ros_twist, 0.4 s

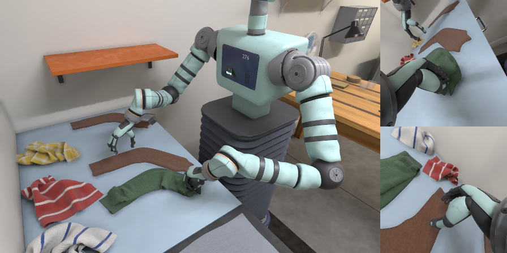R 532 -108 871, 0 0 -100, 100 1 0, 53, tips 12 6 104, 18 72 105, 4 72 105. L 387 156 813, 1 -3 -100, -51 86 -3, 0, tips 12 -39 101, 19 -44 104, 4 -46 103. Base. Camera 727 594 1414, -49 -69 -53, -83 56 3

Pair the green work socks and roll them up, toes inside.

right_twist: {linear: {x: 0.000, y: 0.000, z: 0.000}, angular: {x: 0.00, y: 0.00, z: 0.00}}
right_gripper: {position: 0.053}
right_thumb: {thumb_x: 0.000, thumb_y: 0.000, thumb_z: 0.000}
right_index: {index_x: 0.000, index_y: 0.000, index_z: 0.000}
right_middle: {middle_x: 0.000, middle_y: 0.000, middle_z: 0.000}
left_twist: {linear: {x: 0.002, y: -0.006, z: 0.037}, angular: {x: 0.02, y: 0.00, z: -0.02}}
left_gripper: {position: 0.000}
left_thumb: {thumb_x: 0.001, thumb_y: -0.002, thumb_z: -0.002}
left_index: {index_x: 0.000, index_y: 0.000, index_z: 0.000}
left_middle: {middle_x: 0.000, middle_y: 0.000, middle_z: 0.000}
cmd_vel: {linear: {x: 0.000, y: 0.000}, angular: {z: 0.000}}
